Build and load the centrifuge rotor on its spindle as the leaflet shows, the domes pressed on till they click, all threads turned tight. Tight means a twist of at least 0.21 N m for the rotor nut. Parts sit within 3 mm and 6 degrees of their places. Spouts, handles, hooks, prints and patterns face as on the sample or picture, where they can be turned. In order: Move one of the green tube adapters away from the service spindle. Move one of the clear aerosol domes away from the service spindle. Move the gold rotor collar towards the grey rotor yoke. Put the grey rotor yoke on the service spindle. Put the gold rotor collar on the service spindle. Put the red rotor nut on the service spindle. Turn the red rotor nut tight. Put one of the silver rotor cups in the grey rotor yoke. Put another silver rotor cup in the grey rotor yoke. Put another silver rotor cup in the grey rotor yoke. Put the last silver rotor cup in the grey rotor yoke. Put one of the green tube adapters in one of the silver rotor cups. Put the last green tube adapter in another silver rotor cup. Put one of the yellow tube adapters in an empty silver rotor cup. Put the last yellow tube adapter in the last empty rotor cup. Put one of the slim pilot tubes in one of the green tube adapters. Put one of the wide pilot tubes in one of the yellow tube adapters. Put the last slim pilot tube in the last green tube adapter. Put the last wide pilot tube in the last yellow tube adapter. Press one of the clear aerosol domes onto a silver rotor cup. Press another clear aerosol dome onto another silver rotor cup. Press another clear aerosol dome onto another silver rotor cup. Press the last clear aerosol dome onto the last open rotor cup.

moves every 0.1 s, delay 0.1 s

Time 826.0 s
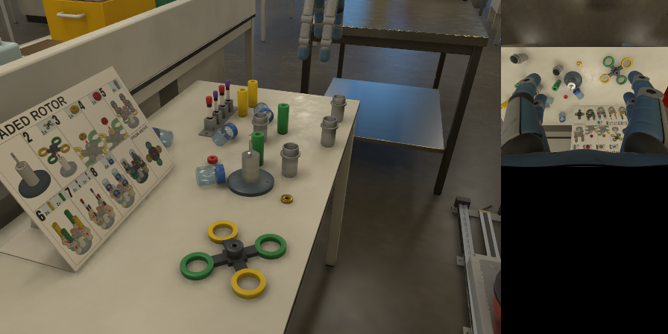C531 R531550443499600500468500405126t518426647i518574647m482574647r482426647e595479373

hold
R499501502t500504500i500496500m500496500r500504500
R496503507t500507500i500493500m500493500r500507500
R494507512t500510500i500491500m500491500r500509500
R492511516t500510500i500490500m500490500r500510500
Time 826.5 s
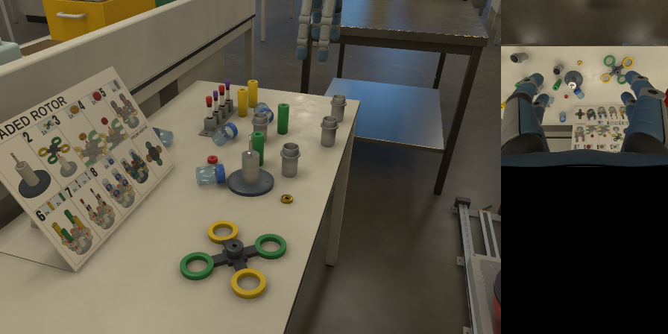C531 R529551446499600500468500405116t518434647i518566647m482566647r482434647e593479376

R490515520t500508500i500490500m500490500r500510500
R488519522t500506500i500490500m500490500r500510500
R488521523t500505500i500489500m500489500r500511500
R488521523t500506500i500489500m500489500r500511500
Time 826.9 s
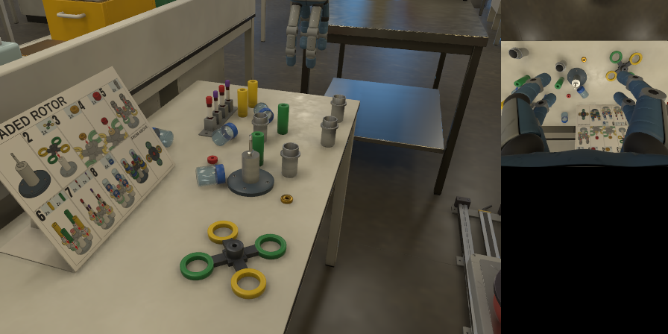C531 R525559455500600500468500405094t518444647i518553647m482553647r482447647e586483384

R488521523t500507500i500489500m500489500r500511500
R488522522t500507500i500489500m500489500r500511500
R489522522t500508500i500489500m500489500r500511500
R489522522t500508500i500489500m500489500r500511500
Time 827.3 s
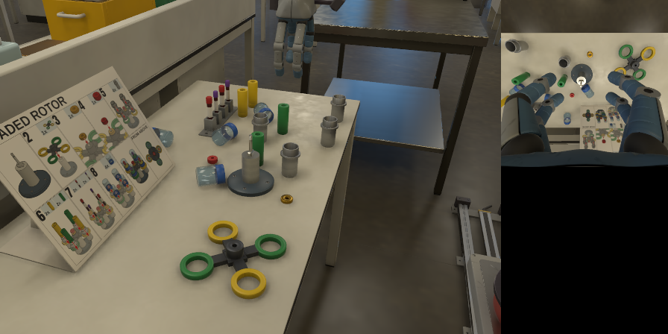C531 R520568465500600500468500405071t518453647i518540647m482540647r482460647e579489394

R489522522t500509500i500489500m500489500r500511500
R489523522t500508500i500489500m500489500r500511500
R489523521t500509500i500494500m500494500r500506500
R489523520t500510499i500494499m500494499r500506499
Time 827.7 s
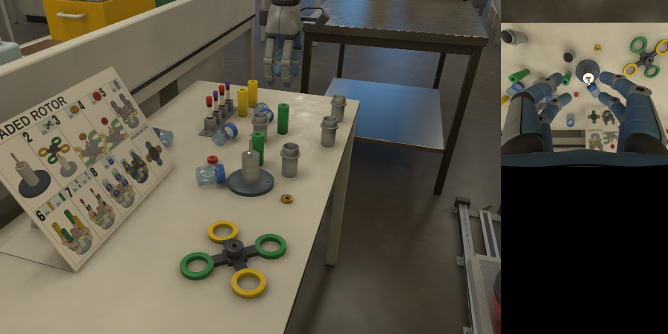C531 R515578475500600500468500405048t518463647i518528647m482528647r482472647e573495403

R489524520t500511500
R490525520t500501499i500497499m500497499r500503499
R490525520t500513496i500479493m500479493r500521493
R490525520t500502500i500499500m500499500r500501500
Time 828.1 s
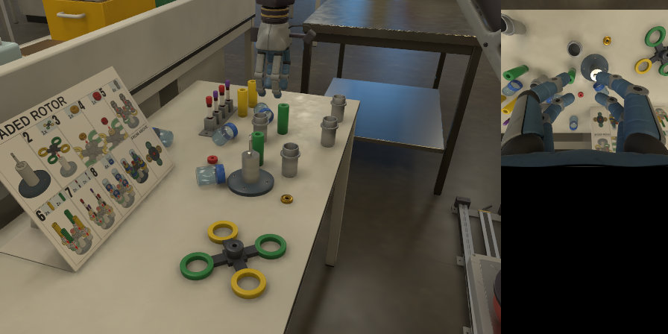C531 R511588483500600500468500405036t518471646i518524646m482524646r482476646e569502409

R490526519t500503501
R491526518
R491526517
R491527517
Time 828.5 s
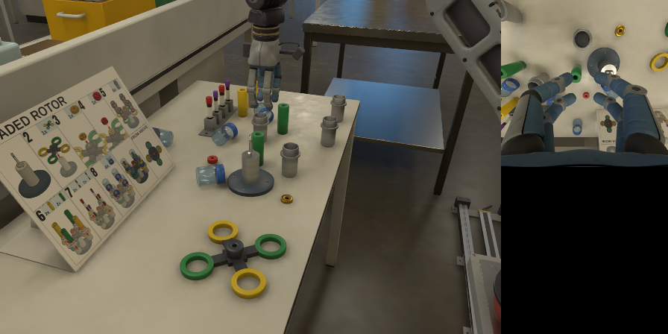C531 R507600492500600500468500405031t518476646i518523646m482523646r482477646e563514419

R492528515
R493529513
R495526510
R497523507
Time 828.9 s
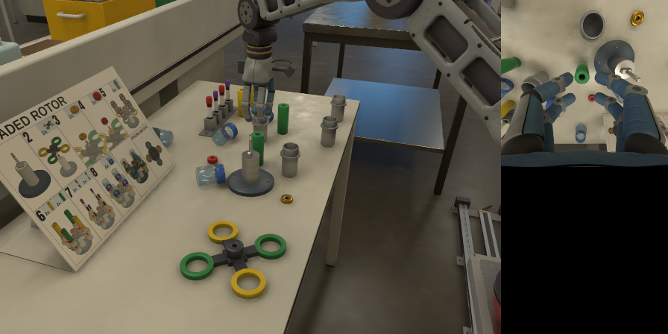C531 R504613498500600500468500405031t518476646i518523646m482523646r482477646e559523425

R498517504
R498512502
R499506500
hold
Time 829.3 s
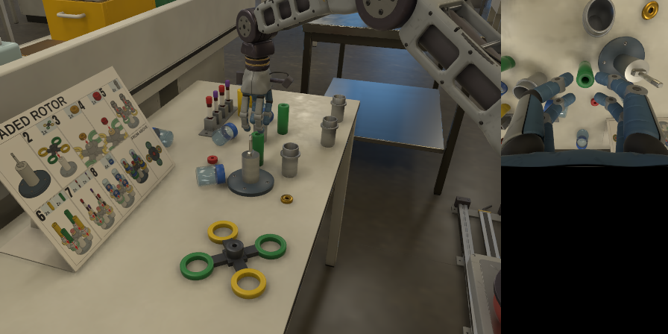C531 R503618499499600500468500405031t518476646i518523646m482523646r482477646e558526427

hold
hold
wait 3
R501507500
R502514499t500501500i500499500m500499500r500501500
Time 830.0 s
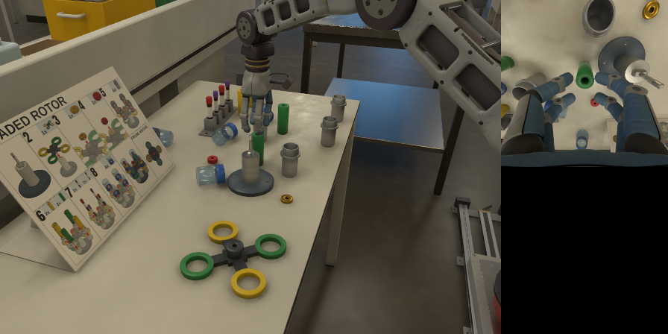C531 R503619499499600500468500405031t518476646i518523646m482523646r482477646e558526427

R502516499t500505500i500496500m500496500r500504500
R501511499
R500506499t500505500i500496500m500496500r500504500
Rt500505500i500496500m500496500r500504500
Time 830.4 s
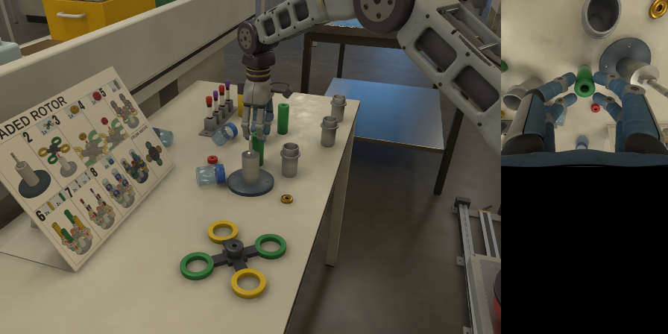C531 R504624498499600500468500405022t518481646i518520646m482520646r482480646e557527428

R500500500t500504500i500496500m500496500r500504500
Rt500504500i500496500m500496500r500504500
Rt500505500i500496500m500496500r500504500
Ri500496500m500496500r500504500
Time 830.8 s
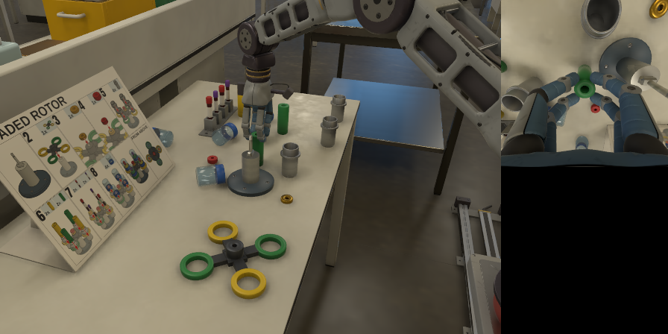C531 R504624498499600500468500405013t518486647i518515646m482516646r482485646e557527428

Rt500499500i500501500m500501500r500504500
Rt500503499i500496499m500496499r500504499
Rt500509496i500488495m500488495r500510495
Rt500511496i500485494m500485494r500512495
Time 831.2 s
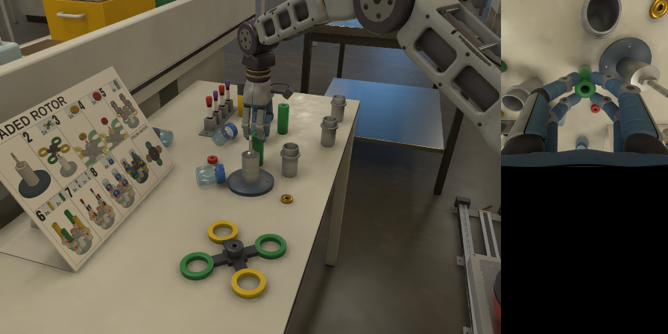C531 R504624498499600500468500405011t519487647i518515646m482515647r482486646e557527428

R500499500t500509496
R501492501i500488495
R504485503r500512495
R516485510i500488495
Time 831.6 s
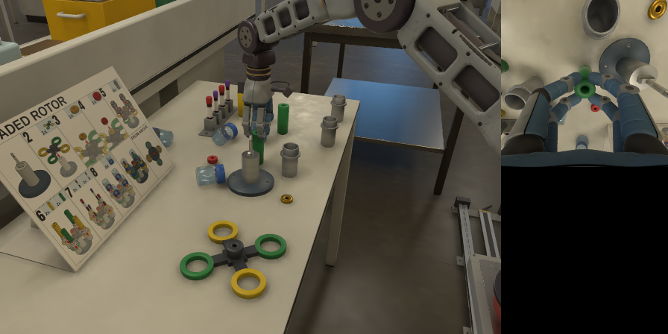C531 R505621499499600500468500405008t519489646i518513646m482514646r482487646e558526427

R528490519
R537495526499500500500t499509496i500487494m500486494r500513494
R539500527
R532505522i500486494r500514494
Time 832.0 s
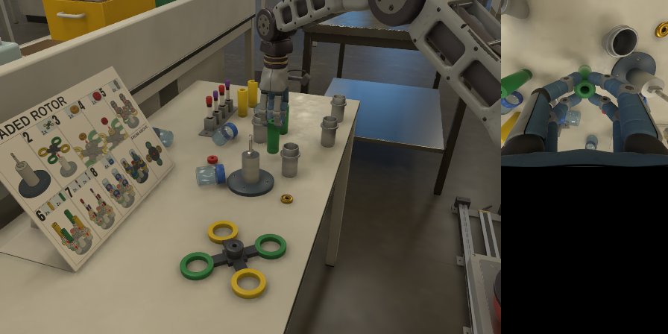C531 R519619509499600499468499405007t519489646i518513645m482513646r482487646e566526432

R520507514m500485494
R509506506t499510496
R503502502r500515494
Ri500485494m500484493
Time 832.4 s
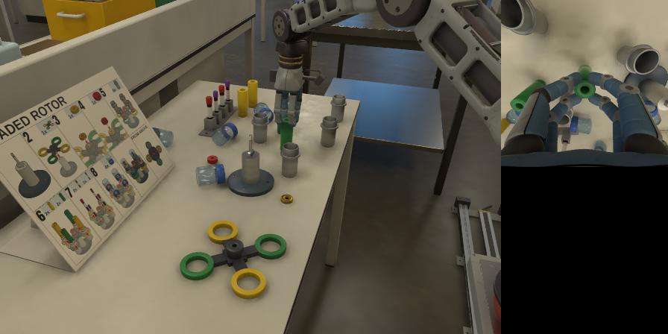C531 R525621512499600499468499405007t519489646i518513645m482513646r482487646e568527434

Rt499510495r500515493
hold
Rt499511495m500483493r500516493
Ri500484493m500482492
Rr500517493
Ri500483493r500517492
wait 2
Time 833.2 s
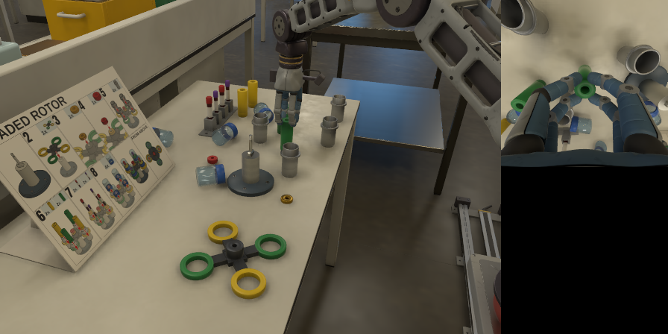C531 R525621512499600500468499405006t519490646i518512645m482513646r482488645e568527434

R500502500
R500505500
R500506500
R500506500
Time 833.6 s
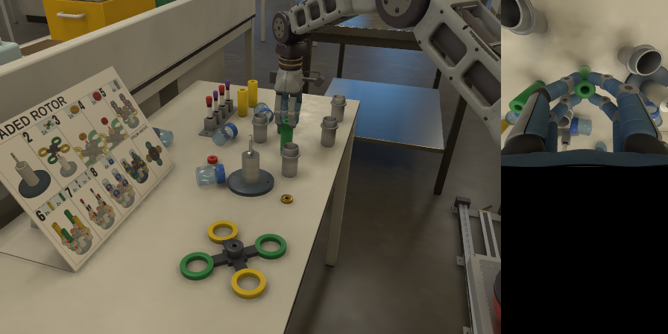C531 R525623512499600500468499405006t519490646i518512645m482513646r482488645e568527434

R500505500
R500505500
R500505500501499499500
R500506500
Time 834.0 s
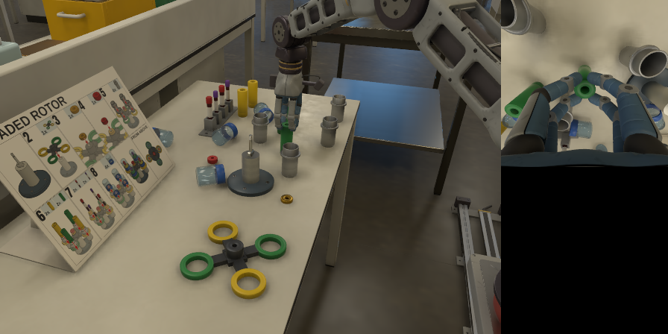C531 R525625512500600500468500405006t519490646i518512645m482513645r482488645e568528435

R500500500500500500500
hold
hold
R500500500
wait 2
Rt499509496i501487494m501486494r501514494
R500501500t500503499i500495498m500494498r500505498
Rt500499500i500501500m500501500r500500501
Rr500499500
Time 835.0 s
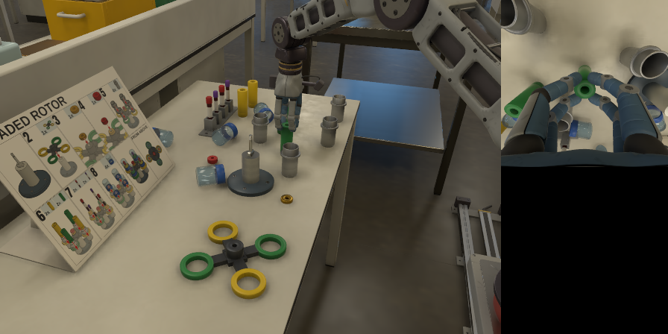C531 R525625512500600500468500405010t519488646i518514646m482515646r482486646e568528435

hold
Rt500499500i500500499m500501500
Rt500498500i500502500m500502500r500498500
Rt500492500i500507500m500507500r500493500
R500499500t499495500i500503501m500504500r500496500
R500491500t499495500i500505500m500505500r500495500
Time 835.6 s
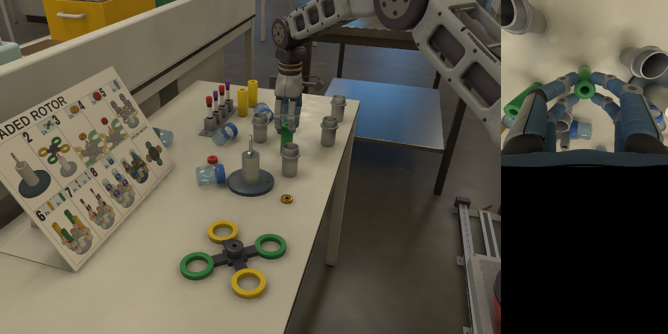C531 R525625512500600500468500405021t519482646i518519646m482520646r482481646e568528435

R498481499t500494501i500506501m500506501r500494501
R490473493500499500500t500491501i500509501m500509501r500491501
R480470485500496500500t500490500i500511500m500511500r500489500
R470473478500493500500t500489500i500511500m500511500r500488500
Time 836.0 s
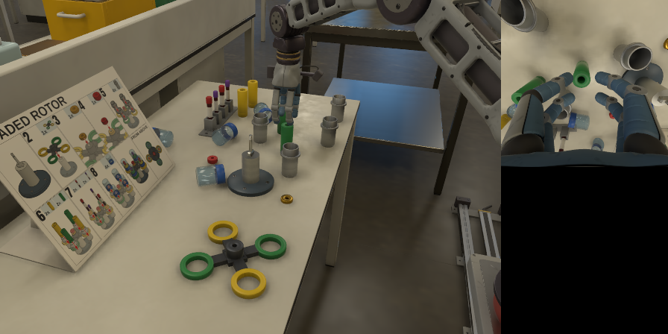C531 R521614509500600500471500404038t518473647i518527647m482528647r482473647e567524431

R464478473500490500500t500489500i500512500m500512500r500488500
R460485470500488500500t500492500m500508500
R459488470500487500500m500504500r500496500
R458494470499487500500
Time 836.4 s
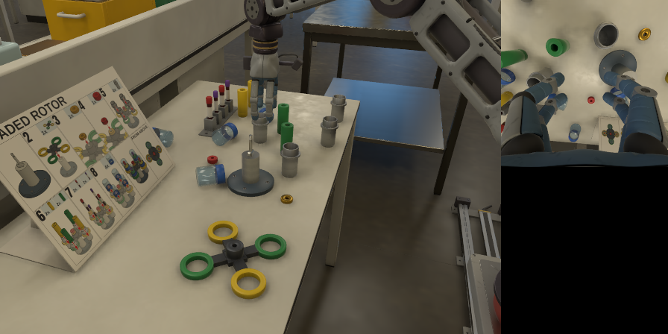C531 R504607497500600501487501401060t518462647i518538647m482539646r482462647e559521424

R458499469499488500500
R458504469500488501500
R458509470500487501500
R460517471500487500500
